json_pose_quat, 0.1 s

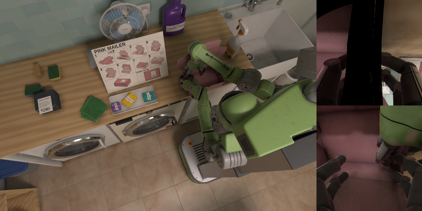R 478 91 989, 2 -19 -98, 3 98 -18, 86, tips 19 -50 147, 18 52 147, -18 53 147, -18 -50 146. L 484 151 932, 78 -5 -63, 6 100 -1, 7, tips 18 12 145, 18 -10 144, -18 -9 144, -18 13 145. Base. Camera -34 549 2021, 34 -14 -93, -34 -94 2
{"right": {"position": [0.478, 0.091, 0.989], "rotation": [0.012, 0.014, 0.996, -0.093], "gripper": 0.086, "thumb": [0.019, -0.050, 0.147], "index": [0.018, 0.052, 0.147], "middle": [-0.018, 0.053, 0.147], "ring": [-0.018, -0.050, 0.146]}, "left": {"position": [0.484, 0.151, 0.932], "rotation": [0.431, 0.026, 0.902, -0.017], "gripper": 0.007, "thumb": [0.018, 0.012, 0.145], "index": [0.018, -0.010, 0.144], "middle": [-0.018, -0.009, 0.144], "ring": [-0.018, 0.013, 0.145]}, "base": [0.000, 0.000, 0.000]}

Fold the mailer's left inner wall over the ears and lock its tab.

{"right": {"position": [0.479, 0.096, 0.998], "rotation": [0.012, 0.015, 0.995, -0.096], "gripper": 0.092, "index": [0.018, 0.058, 0.146], "middle": [-0.018, 0.054, 0.146]}, "left": {"position": [0.485, 0.152, 0.922], "rotation": [0.447, 0.017, 0.894, -0.008], "gripper": 0.002, "thumb": [0.018, 0.010, 0.143], "index": [0.018, -0.008, 0.143], "middle": [-0.018, -0.007, 0.143], "ring": [-0.018, 0.007, 0.143]}}
